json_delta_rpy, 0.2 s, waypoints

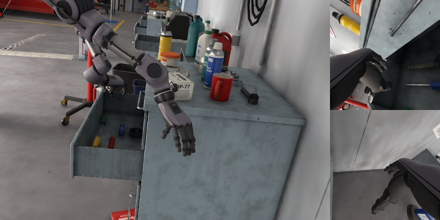R 615 94 283, 0 0 -100, 100 0 0, 96, tips 15 -12 123, 26 105 124, 5 106 125, -16 106 122, -40 102 103. L -46 390 187, -28 42 -86, -19 -91 -38, 38, tips 15 -20 124, 23 -73 126, 5 -74 125, -11 -40 67, -27 -37 60. Base. Camera 1159 -610 739, -61 70 -37, 72 68 11

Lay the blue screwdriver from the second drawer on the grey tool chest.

{"right": {"position": {"x": 0.2, "y": 0.0, "z": 0.0}}, "left": {"position": {"x": 2.7, "y": 5.9, "z": -13.6}, "rotation": {"roll": -0.2, "pitch": 4.3, "yaw": -4.0}, "grip": 0.39, "thumb": {"thumb_x": -0.4, "thumb_y": 0.3, "thumb_z": 0.1}, "index": {"index_x": 0.0, "index_y": 0.1, "index_z": -0.1}, "middle": {"middle_x": 0.0, "middle_y": 0.8, "middle_z": 0.1}, "ring": {"ring_x": 0.0, "ring_y": -0.4, "ring_z": -0.2}, "little": {"little_x": 0.3, "little_y": -0.1, "little_z": 0.1}}, "base": {"forward": 0.7, "left": -0.1, "turn_left": 0.0}}
